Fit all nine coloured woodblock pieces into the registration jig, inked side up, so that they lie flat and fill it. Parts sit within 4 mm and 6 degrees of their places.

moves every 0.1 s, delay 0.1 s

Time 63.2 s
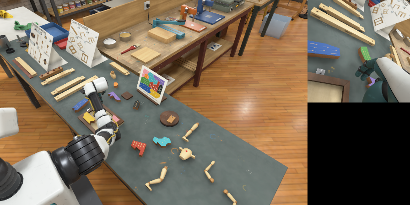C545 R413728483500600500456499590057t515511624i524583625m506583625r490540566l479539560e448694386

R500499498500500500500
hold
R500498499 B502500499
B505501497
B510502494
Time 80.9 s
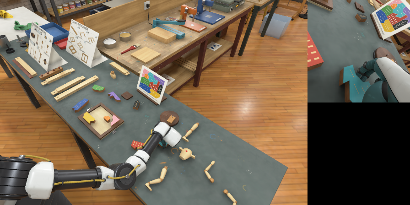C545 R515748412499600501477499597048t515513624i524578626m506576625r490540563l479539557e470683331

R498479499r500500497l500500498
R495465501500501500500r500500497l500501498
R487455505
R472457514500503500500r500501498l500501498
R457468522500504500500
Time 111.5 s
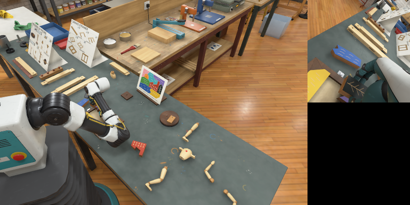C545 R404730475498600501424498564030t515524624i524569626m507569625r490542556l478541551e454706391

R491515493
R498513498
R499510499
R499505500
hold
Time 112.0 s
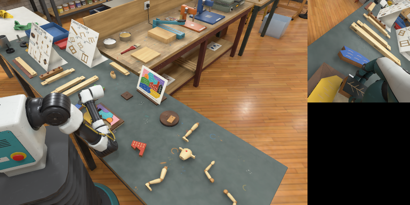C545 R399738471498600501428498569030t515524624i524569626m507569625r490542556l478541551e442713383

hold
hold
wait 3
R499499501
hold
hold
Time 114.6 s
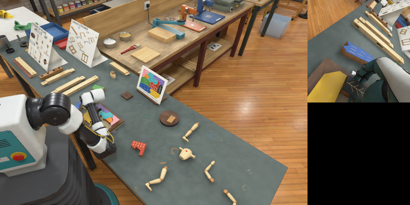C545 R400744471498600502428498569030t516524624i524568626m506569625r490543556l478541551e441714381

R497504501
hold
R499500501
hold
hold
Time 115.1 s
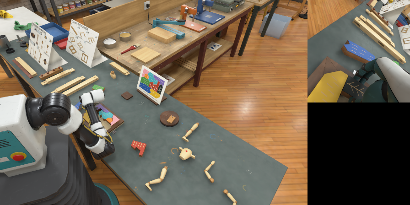C545 R399745472499600501428498570030t515524624i524568625m507569625r490543556l478541551e439715381

R499501500t501510498i499495499m499496499
R499502500t501500500i499500500m500499500
Rt500498500i500502500m500502500
Rt500497500i500505500m500505500
Rt500495499i500510500m500508500r500499502l500499501
R499500501i500511500m500509500r500500504l501497503
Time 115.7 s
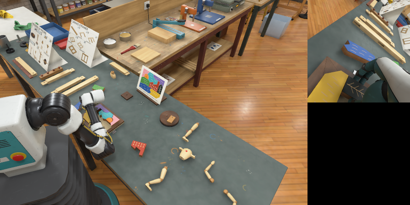C545 R399746472499600501428498570034t515520625i524568625m506570625r490543556l478541551e439715381

R499493501t500498500i500510501m500507501r500499504l501498505
R498483501t500496500i499512500m500510500r500497504
R494467503500499500500t500493500i499509500m500509500r500497504l500500502
R488458506500498500500i500504500m500505500r500499505l500500502
R475463515500494500500m500501500
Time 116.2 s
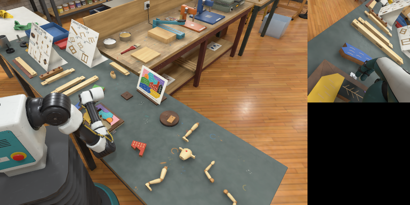C545 R399742472499600501428499570053t515515624i524583625m506582625r490540562l479539556e440714384

R461475525500490499500i500498500m500499500r500500502l501500502
R450490532499487499500i500499500m500499500r500500501l501500502
R447500533499487499500
R458506526499489499500
R473507516500493499500
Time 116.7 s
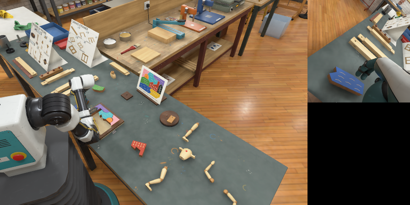C545 R380730484499600500418499557060t515509624i524584625m506585625r490540566l479539559e413715402

R488505506501497500500
hold
hold
hold
hold
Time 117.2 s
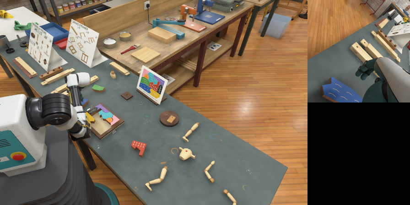C545 R374732488500600500414500551060t515509624i524584625m506585625r490540566l479539559e405713406

hold
hold
hold
hold
R500513498500498500500
R501528497500496501500
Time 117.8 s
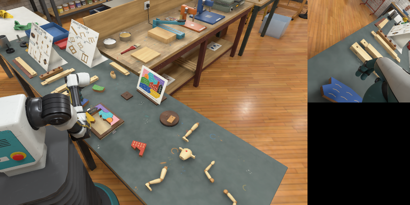C545 R373732488500600500414500551060t515509624i524584625m506585625r490540566l479539559e405713406

R501534497
R500528499t500506500i500495500m500495500
R499520499
R499513499i500495500m500495500
R499506499t500504500i500495500m500495500
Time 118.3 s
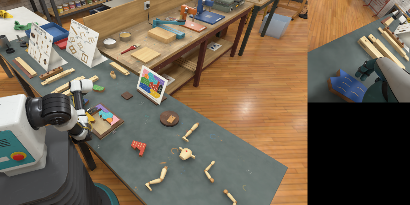C545 R374746488499600500412499548052t515513624i524581625m506581625r490540566l479539559e407715402

Rt500504500i500495500m500495500
Ri500495500m500495500
Rt500504500i500495500m500495500
Rt500502500i500499500m500499500
Rt501509499i500497499m500497499r500500498l500501499
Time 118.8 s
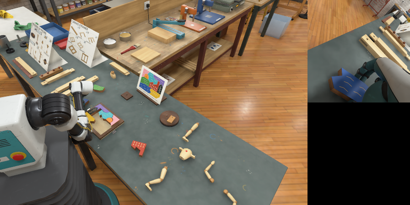C545 R374748488499600500412499548042t515517624i524574626m506574626r490540566l479539559e407715402

Rt501517497i499494499m500494498r500500497l500500497
Rt501519496i499492498m500492497r500500497l501500497
R499498499t501519496i499490498m499490497r500500497l501501497
Rr500500497l501501498
Rr500500497l500500498
R499497499r500500497l500500498
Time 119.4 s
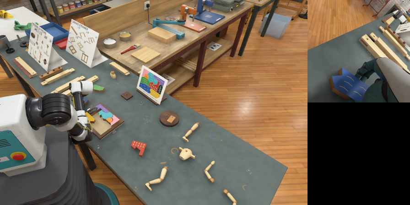C545 R374748488499600500412499548040t515519624i524574625m506574625r490540562l479540555e407715402

hold
Rr500501497l500501498
hold
hold
R499491499r500501499l500501499
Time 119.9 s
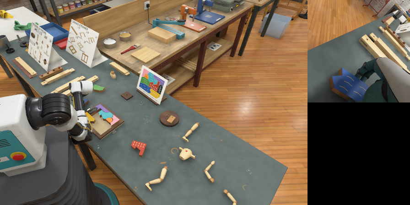C545 R374748488499600500412499548040t515519624i524574625m506574625r490541558l479541552e407715402

R499482499
R502469500500501500500
R506459501500503500500r499501499
R516458503500509500500
R526465506500516499500
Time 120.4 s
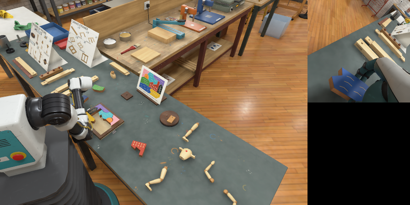C545 R375738488499600500413499550040t515519624i524574625m506574625r490542557l478542551e408714404

R537480508500522499500
R544490510500525500500
R548497510499527500500
R547497511500528500500
R544498510500527499500
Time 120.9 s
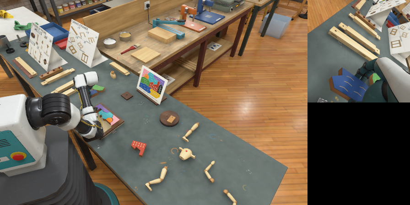C545 R393728493499600500437499578040t515519624i524574625m506574625r490542556l478542551e423713405

R539498509500524499500
R529498507500517499500
R519499504500511499500
R509499502500506499500
hold
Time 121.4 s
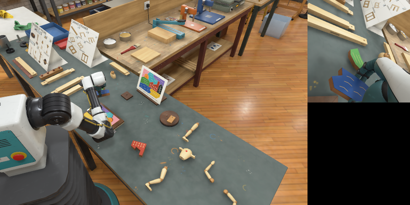C545 R411728497500600500468500595040t515519624i524574625m506574625r490542556l478542551e435711403

hold
hold
hold
B501503495
B502510487
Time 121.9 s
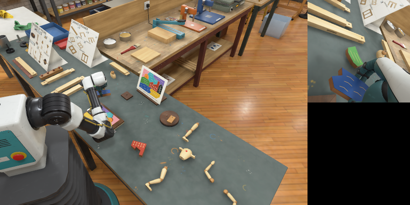C545 R412728497500600500470500595040t515519624i524574625m506574625r490542556l478542551e435711403

B504517478
B507523469
B509530459
B510536451
B512541444
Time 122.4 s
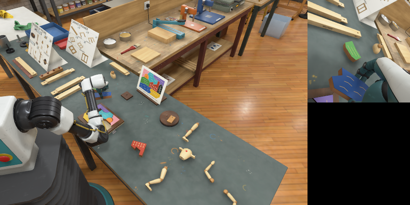C545 R415728491500600500481500598040t515519624i524574625m506574625r490542556l478542551e428711397

B514545438
B516550431
B517553427
Rt500518497m500491498r500501499 B518556423
B519558420
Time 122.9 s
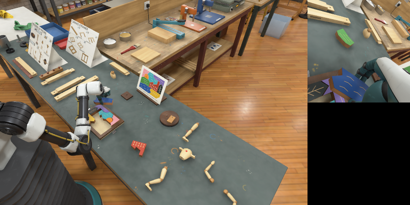C545 R419728477500600500506500600040t515519624i524574625m506574625r490542556l478542551e409711383

B519558419
B519559418
B519559418
B519558420
B518555424
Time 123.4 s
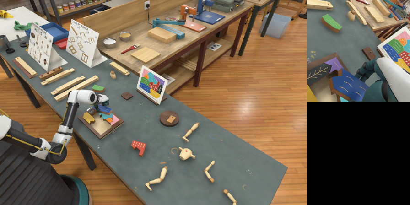C545 R420728459500600500536500593040t514519624i524574625m506574625r490543556l478542551e382711372

B516551429
B515548433
B514545438
B512540445
Rt502519496 B510534453
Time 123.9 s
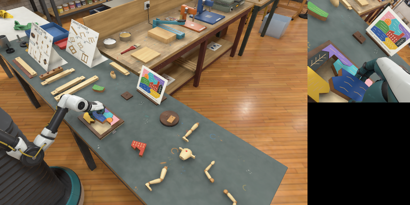C545 R416728445500600500559500581040t514519624i524574625m506574625r490543556l478542551e357711370

B508529461
B506522470
B504515479
B502508489
hold
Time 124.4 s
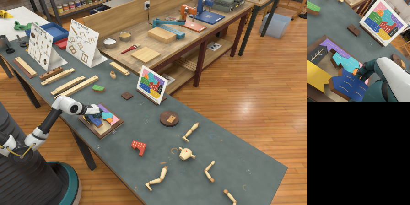C545 R413728440500600500568500574040t515519624i524574625m506574625r490543556l478542551e344711371

hold
hold
hold
hold
R500505502
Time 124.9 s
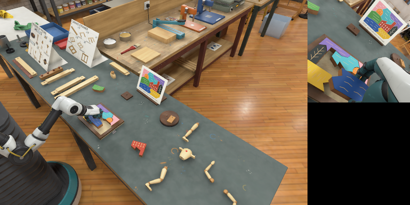C545 R413729439500600500568500573040t515519624i524574625m506574625r490543556l478542551e343711372

R502512501
R502517500
R500517500
R499515500
R498512500
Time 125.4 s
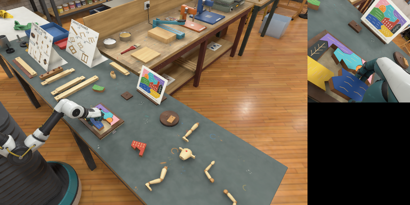C545 R414736439500600500568500573040t515519624i524574625m506574625r490543556l478542551e341712373

R498506500
hold
hold
R500500502
R501502502501500500500
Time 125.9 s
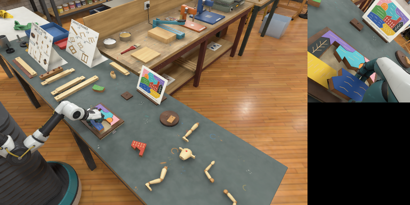C545 R414738439500600500568500573040t515519624i524574625m506574625r490543556l478542551e339712372

R500502502
R499502501
R499503501
R499504500
R498504501
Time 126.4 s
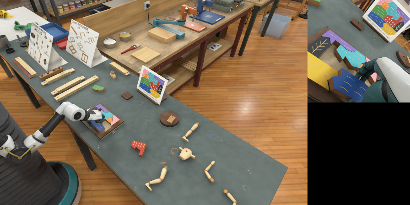C545 R414741440500600501568500573040t515519624i524574625m506574625r490543556l478542551e339713373

R498504502500501500500
R498504502
R499505501
R499506500t503519496i499491499
R499506499
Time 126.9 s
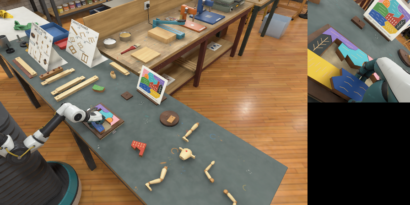C545 R414744440500600501569500573040t515519624i524574625m506574625r490543556l478542551e338713374

R498503499
R498501498500501500500
hold
hold
hold
R499500499t501510498i499495499m500495499
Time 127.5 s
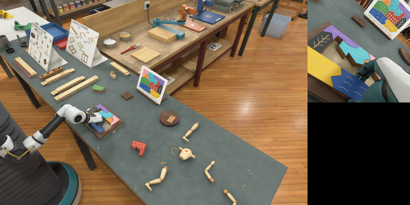C545 R414745440500600501569500572040t515519624i524574626m506574625r490543556l478542551e337713373

R499501499t500499500i500499500m500499500
Rt500498500i500502500m500502500
Rt500496500i500504500m500504500
Rt500493500i500507499m500506499r500499502l500499501
R499499500t499491500m500505499r501497503l501497503
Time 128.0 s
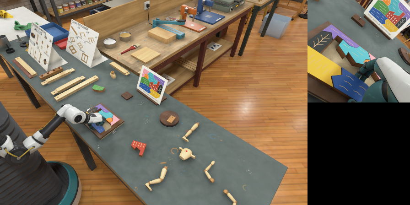C545 R414745439500600501569500572045t516518624i524578626m506578626r490543556l478542551e337713373

R498493500t499491500i500503500m500502500r500498506l501498505
R498483501t499489500i500504500m500504500r500499504
R499468502500502499500t500483500i500515500m500515500l500500502
R501458502500505499500t501482500i500522500m500524500r500500502l500500502
R503462504500511500500t500485499r500500502
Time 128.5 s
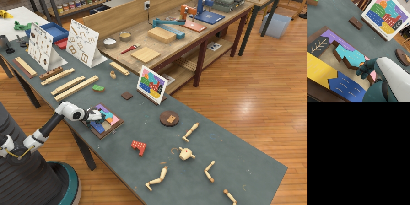C545 R414740439500600500570500572070t515503624i524588625m506587625r490540561l479539556e338713373

R506473505500518500500r500500502
R507486507500524500500i500502500r500500502l500500502
R509494507500528500500i500501500r500500502
R509498507499529500500r500500502
R509498507499529500500l501500501
